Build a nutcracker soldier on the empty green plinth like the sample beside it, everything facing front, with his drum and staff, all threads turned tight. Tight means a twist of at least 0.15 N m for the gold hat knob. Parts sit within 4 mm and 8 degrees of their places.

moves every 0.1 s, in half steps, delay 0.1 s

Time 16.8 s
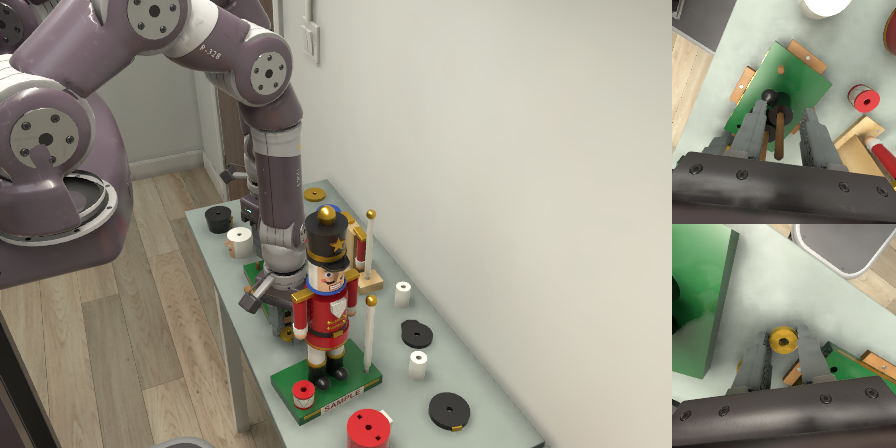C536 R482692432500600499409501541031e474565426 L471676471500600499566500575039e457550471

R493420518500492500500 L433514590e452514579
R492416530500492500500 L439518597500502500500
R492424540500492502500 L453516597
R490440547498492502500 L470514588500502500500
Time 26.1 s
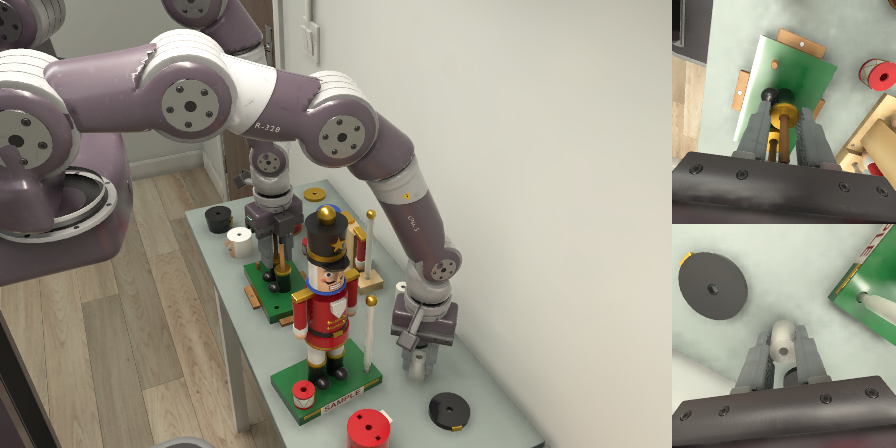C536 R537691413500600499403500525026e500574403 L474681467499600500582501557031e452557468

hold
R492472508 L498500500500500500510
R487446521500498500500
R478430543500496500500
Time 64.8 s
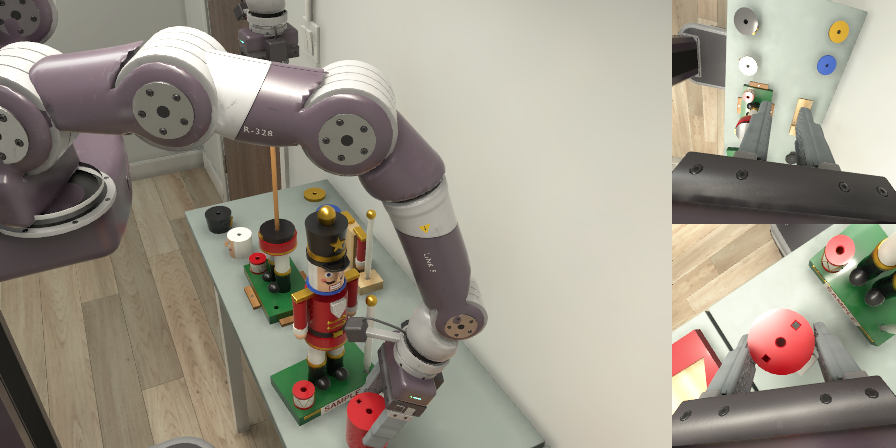C536 R515675377460591496490500600064e504562380 L471615508500600501589500545029e425511486

R488406503501450510500 L482464535
R486406503501450510500 L489480519
R484406505501450510500
R480408509500450508500
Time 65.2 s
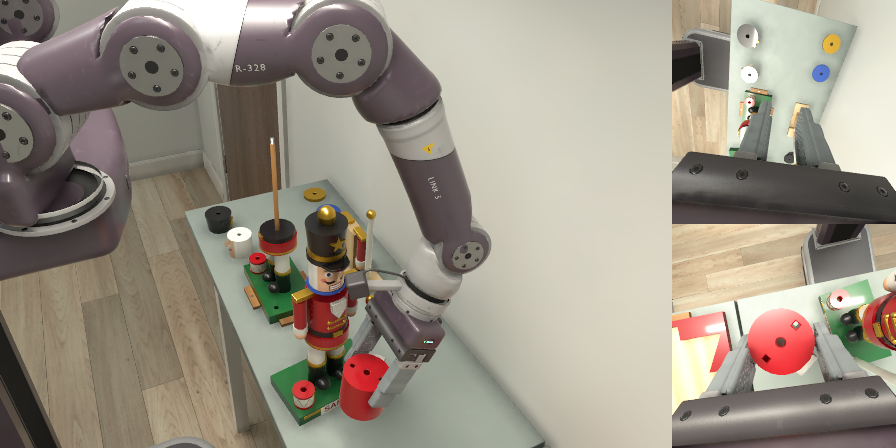C536 R512655378458589482455497589064e502545385 L469609514499600500589500545029e421508488

R475408513502450508500
R467404518502446508500
R461400524502442508500
R452404533502440506500
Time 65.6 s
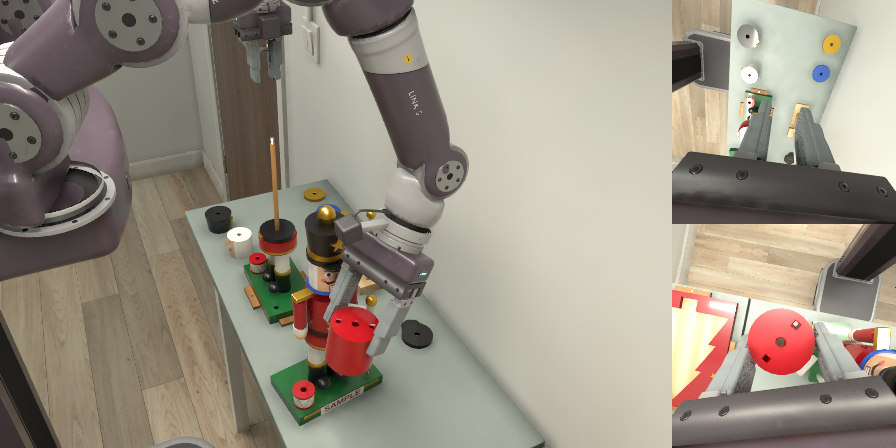C536 R507636381464588468425493566064e495527393 L469609514499600501589500545029e421508488

R444408539502438506500
R436420545502438506500
R433430552502440506500
R429436556504440506500
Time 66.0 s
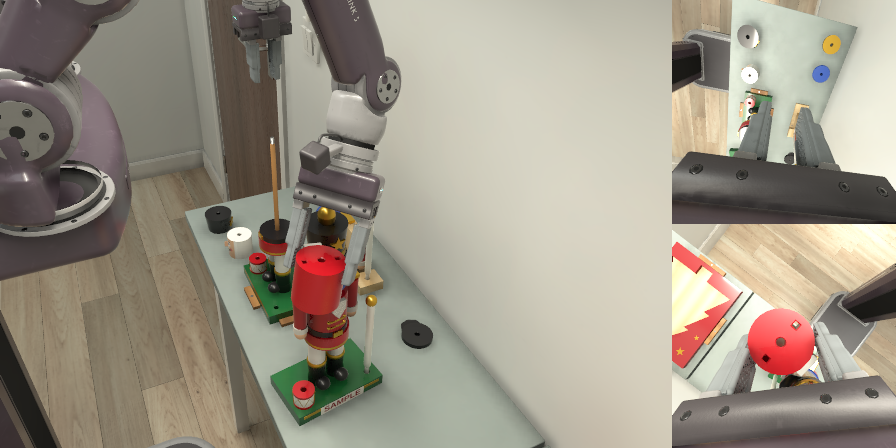C536 R495618389479587456404490526064e478508402 L469609514499600501589500545029e421508488

R429442560504440506500 L498498500
R433448570506438504500
R442454581506438504500
R455460594506438504500
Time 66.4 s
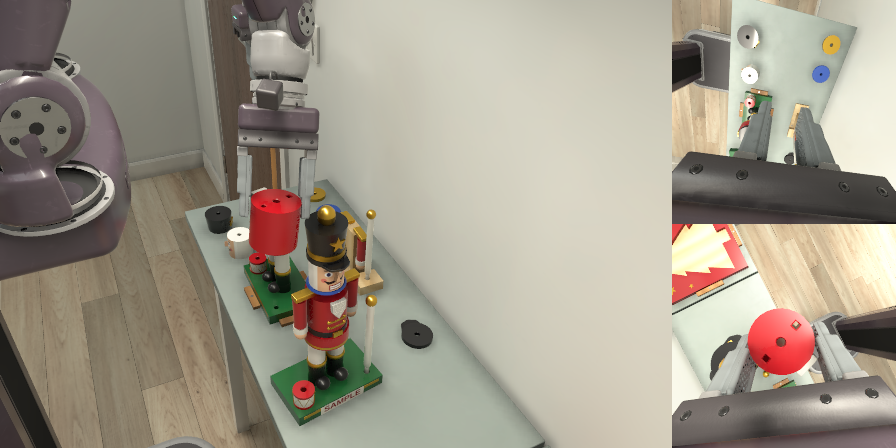C536 R482606403498589454402488481064e458496407 L469609514499600501589500545029e421508488

R465470602508440502500
R480480609508440502500
R490488615508440502500
R500494618510440499500
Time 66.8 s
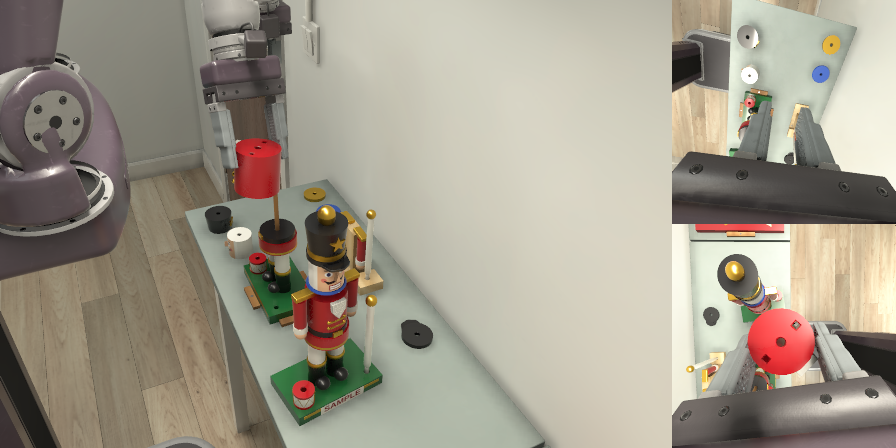C536 R476601422515590460417489445064e444492412 L469609514499600501589500545029e421508488

R504496620512438499500
R504498620512438499500
R504498616512440497500
R503498600512448497500
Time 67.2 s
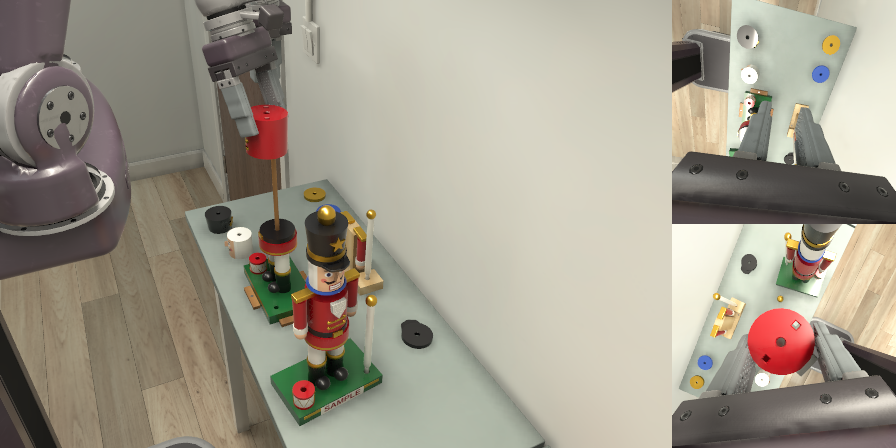C536 R476600447529592475449493414064e441494419 L469609514499600501589500545029e421508488

R502498574510462497500
R502498540506480498500
hold
hold
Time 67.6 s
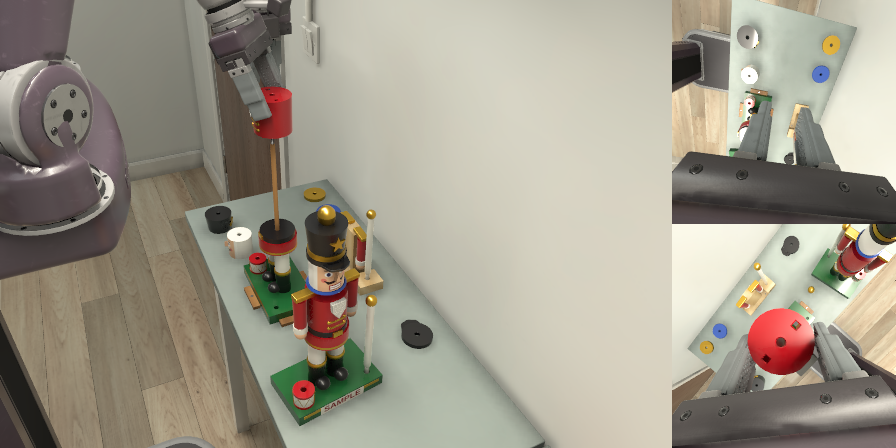C536 R477601464536593490475499403064e439496424 L469609515499600500589500545029e421508488

hold
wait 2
R498498494
hold
hold
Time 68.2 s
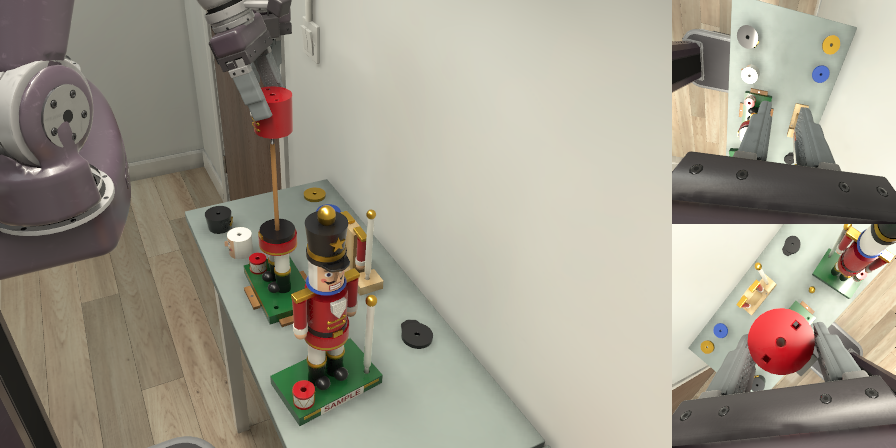C536 R477601463536593490475499403064e439496423 L469609514499600500589500545029e421508488

hold
R496508498500496500500
R494518500502494502500
R496520500
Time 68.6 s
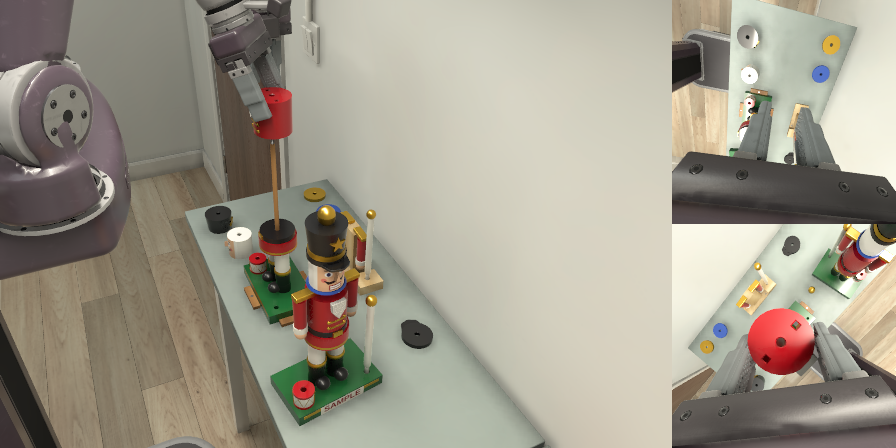C536 R477601463536593491476499403064e439496424 L469609514499600501589500545029e421508488

R498516498
R498518498
R498526498
R498544498
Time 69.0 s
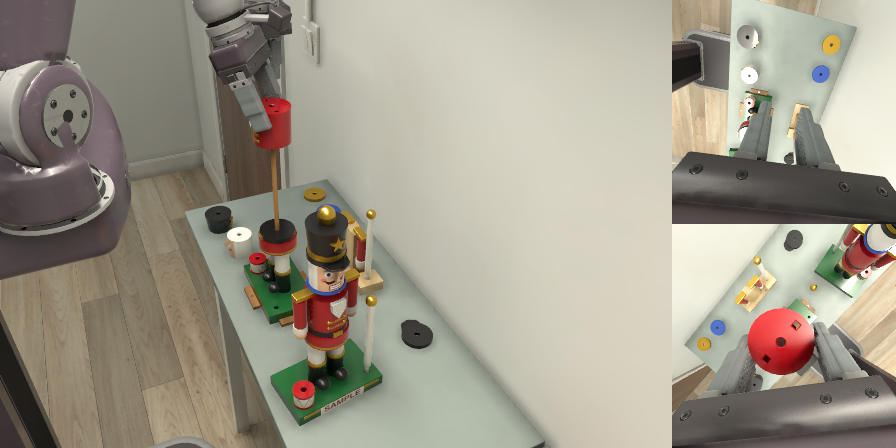C536 R476605463535593492478500403064e440498426 L469609514499600500589500545029e421508488

R498562498
R498572498
R498572498
R498572498
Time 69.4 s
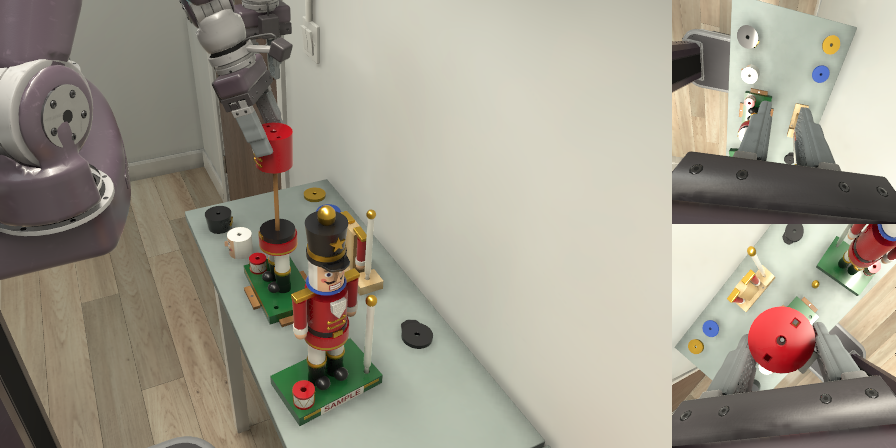C536 R476618463535593491478499403063e443505433 L469609514499600501589500545029e421508488

R498572498
R498570498
R498572498502498500504
R498570498
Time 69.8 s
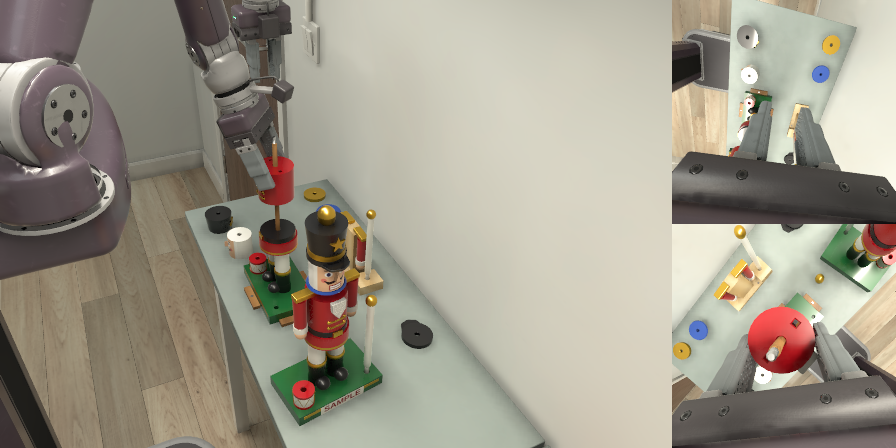C536 R476634463535593491477499403063e446516441 L469609514499600501589500545029e421508488

R500566498
R500550498
R498532498
R498512498
